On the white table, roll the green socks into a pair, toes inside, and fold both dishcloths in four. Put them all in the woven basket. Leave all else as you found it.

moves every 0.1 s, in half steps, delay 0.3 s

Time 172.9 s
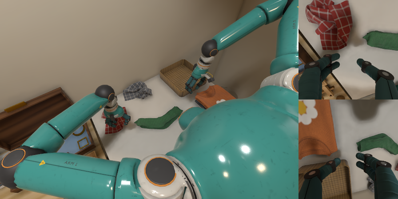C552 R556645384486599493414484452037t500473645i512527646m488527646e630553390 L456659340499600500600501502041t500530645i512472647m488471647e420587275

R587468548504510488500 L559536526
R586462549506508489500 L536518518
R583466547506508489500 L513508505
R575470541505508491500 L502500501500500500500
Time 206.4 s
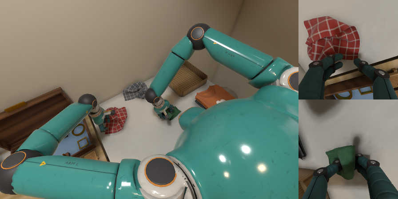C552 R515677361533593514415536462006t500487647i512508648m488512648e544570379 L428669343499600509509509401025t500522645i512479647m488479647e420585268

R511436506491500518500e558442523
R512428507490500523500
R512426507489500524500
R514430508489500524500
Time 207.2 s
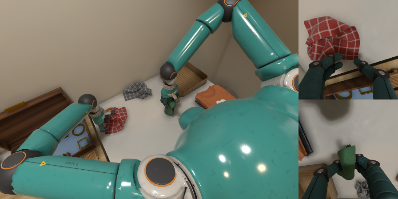C552 R519650363504600502409504459005t500488647i512509648m488512648e573549390 L428668343499600509509509401025t500522645i512479647m488479647e420585268

hold
hold
hold
hold
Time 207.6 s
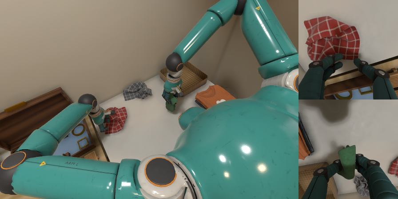C552 R520645364500600500409500460005t500488646i512509648m488512648e576547390 L428669343499600509509509401025t500522645i512479647m488479647e420585268

hold
hold
hold
hold
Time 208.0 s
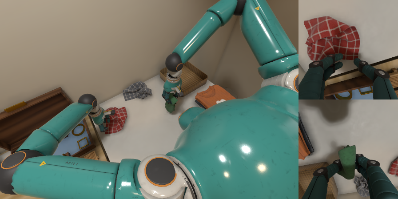C552 R520645364500600500409500460005t500488646i512509648m488512648e576547390 L428668343499600509509509401025t500522645i512479647m488479647e420585268

hold
hold
hold
hold
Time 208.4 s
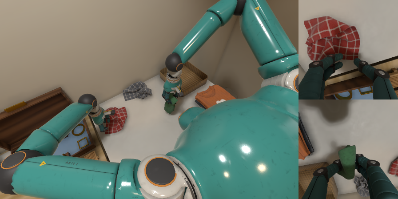C552 R520645364500600500409500460005t500488646i512509648m488512648e576547390 L428668343499600509509509401025t500522645i512479647m488479647e420585268

hold
hold
hold
R517478524500508500500
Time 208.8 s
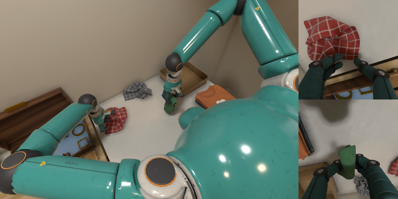C552 R520645364501600500409500460005t500488646i512509648m488512648e576547390 L428668343499600509509509401025t500522645i512479647m488479647e420585268

R537458547500518500500
R549454561500524500500
R553460569500530500500e585486505
R553470575500540500500e578490500
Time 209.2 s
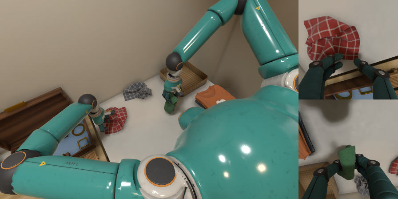C552 R522642367500600500407500464005t500488646i512509648m488512648e584545391 L428669343499600509509509401025t500522645i512479647m488479647e420585268

R553482582501548498500e573498501
R555492586501554498500e568502500
R555498589500554500500
R555498589501554498500
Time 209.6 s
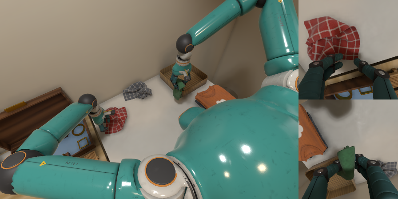C552 R534634382500600500401500489005t500488646i512509648m488512648e602543392 L428668343499600509509509401025t500522645i512479647m488479647e420585268

R555498589501554498500
R552504589501552498500e538512500
R548510588501552498500e524512501
R544516590503554500500e518526509
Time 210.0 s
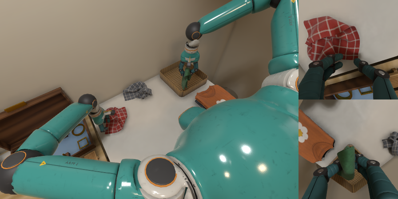C552 R546633402500600499405500531005t500488646i512508648m488512648e615546392 L428669343499600509509509401025t500522645i512479647m488479647e420585268

R541520590503554500500e516532512
R537528585501554498500
R528534578501550498500
R515542562502530501500
